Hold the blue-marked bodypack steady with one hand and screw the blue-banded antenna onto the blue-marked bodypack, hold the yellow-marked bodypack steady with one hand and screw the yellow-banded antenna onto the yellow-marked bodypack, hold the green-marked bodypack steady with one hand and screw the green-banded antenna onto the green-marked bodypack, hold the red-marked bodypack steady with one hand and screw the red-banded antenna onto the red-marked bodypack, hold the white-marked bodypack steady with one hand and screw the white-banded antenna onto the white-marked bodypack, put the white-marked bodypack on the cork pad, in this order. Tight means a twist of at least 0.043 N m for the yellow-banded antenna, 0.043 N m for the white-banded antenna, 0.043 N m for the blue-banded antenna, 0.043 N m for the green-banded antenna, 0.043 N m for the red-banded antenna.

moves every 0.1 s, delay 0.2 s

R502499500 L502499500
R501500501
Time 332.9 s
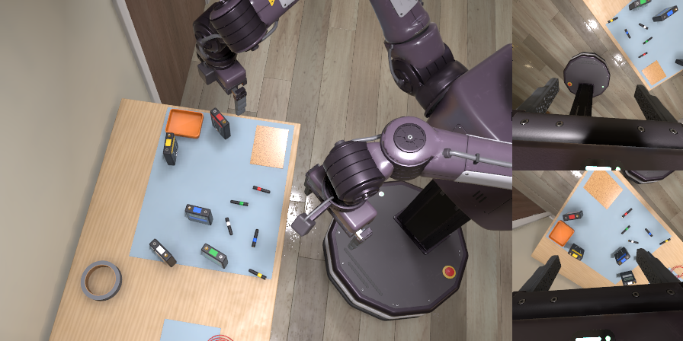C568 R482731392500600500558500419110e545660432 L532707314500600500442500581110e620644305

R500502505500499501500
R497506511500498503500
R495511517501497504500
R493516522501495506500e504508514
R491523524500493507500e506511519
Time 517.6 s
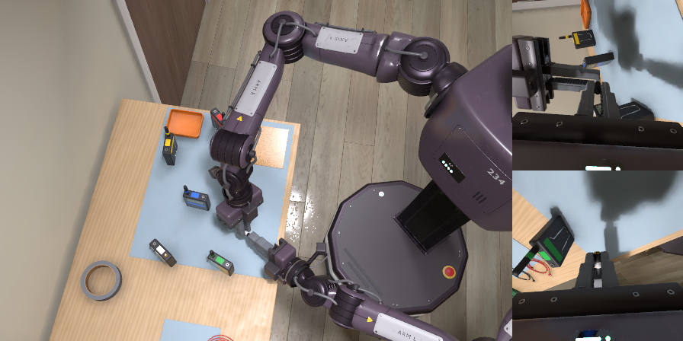C568 R491800332508593464570521568009e516725424 L495798328429530564508593465008e610750254

R501499500500500500517
hold
hold
L501499500500500501500
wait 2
R501497501 L502499500
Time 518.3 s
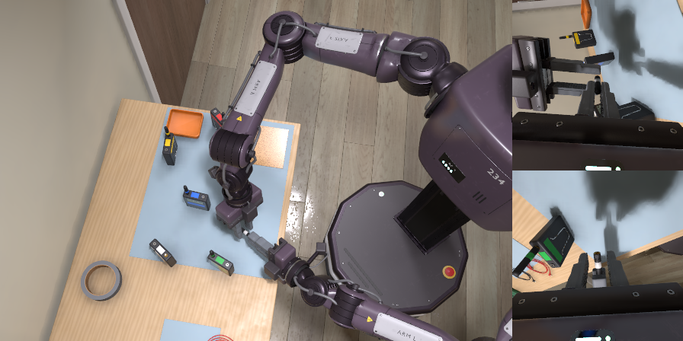C568 R491800332508593463570521568026e516725424 L495798328429530564507593465008e610750254

R501492502
R498483505499498502540
R493472508498495505540
R485471507495489512540e504487513 L500497499503498496500
R475477501492481521540 L499492497508495489500
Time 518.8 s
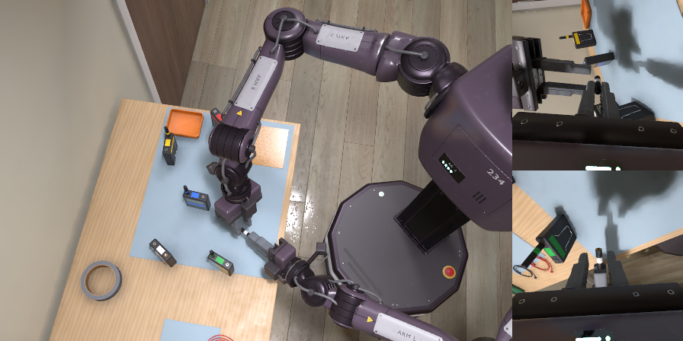C568 R490795334507593463568523570026e517724426 L495798328429530564507593465008e610750254

R469485496491477528540 L496487494514491482500e497494498
R468490493492476531540 L493482491520487474500
R468494492495477532531 L492479490523484469500
R468495492497478533500 L493478490523482469500
R469497492498479534500 L493479490523481469500
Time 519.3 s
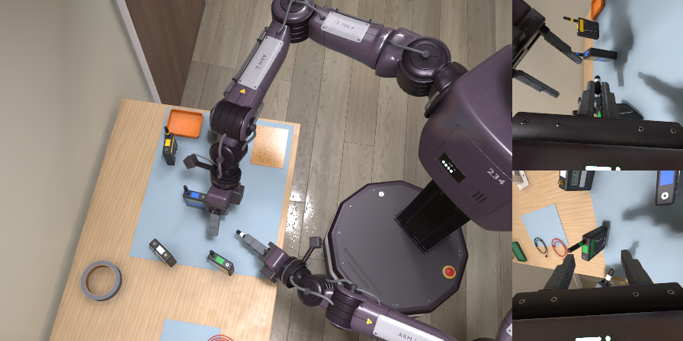C568 R474786333483584449520554582073e521720434 L492792325430537561542591493008e609748253

R469498491500481535500 L493479490524480470500
R468499491502483536500 L493478490523478471500
R469500491504484537500 L493479490523477471500
R469502490505485537500 L492478490523476471500
R469504490507488537500 L492478490522475472500
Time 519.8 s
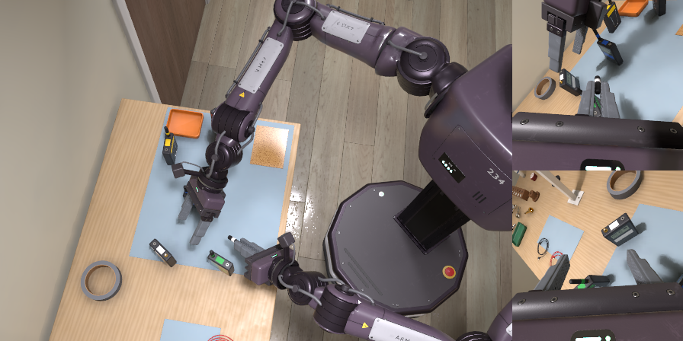C568 R456785328455564437454544577082e523722437 L488780320433552554574545549008e606746255

R474506492507491532500e493511484 L493478490521473473500e481485511
R483506494505495522500e494508486 L493478490521472474500
R492503496502498512500 L493477489520472475500
R499502499501499505500 L494478490520471475500
L494478490520469476500
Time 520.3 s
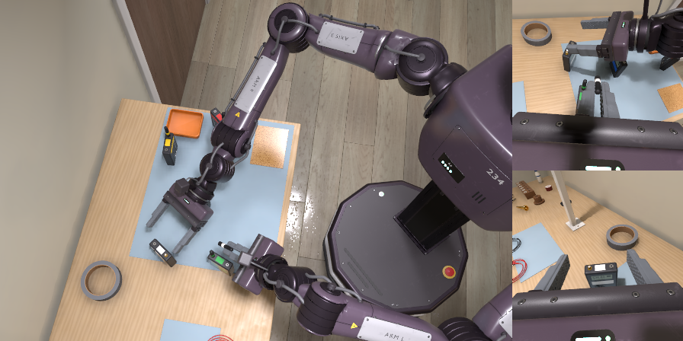C568 R442788324438541434428502569082e520727432 L483769314439564546545481587008e597741261

L494478490519468477500
L495481491516473481500
L497487494510481487500
R502499499 L499493497505489493500
L501497499502496498500
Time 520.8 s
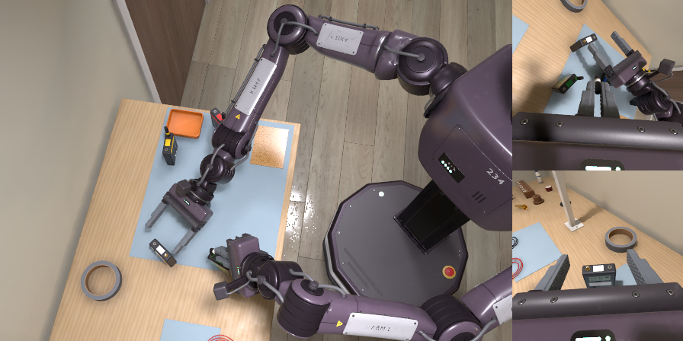C568 R442788324437540433427500568082e520728431 L479758309445575537482445582008e587730270

hold
hold
R499509497
R497520495500500499500 L502499500
R495528493
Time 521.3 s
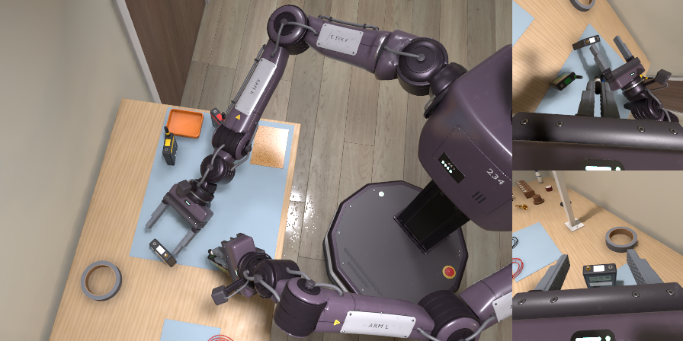C568 R442788324437540433427500569082e520728431 L478757309446576536474444579008e585728272

R494531492
R496527493
R498521495
R499514497
R500507498500501500460
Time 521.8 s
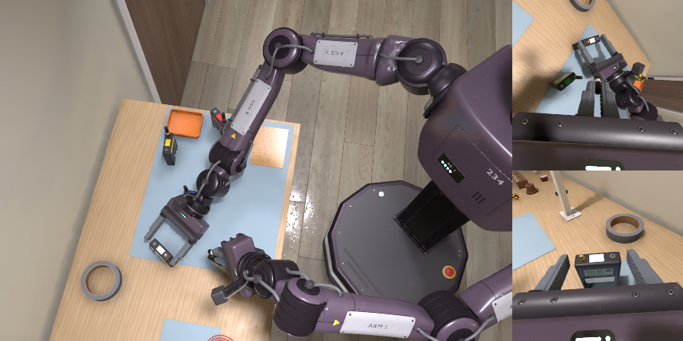C568 R438804320438541433427501568082e518735422 L478757308446576536474444579008e585728272

R501502499500501500460
R501499500500500500460
hold
R501499500501500500460
R501499500501500500460
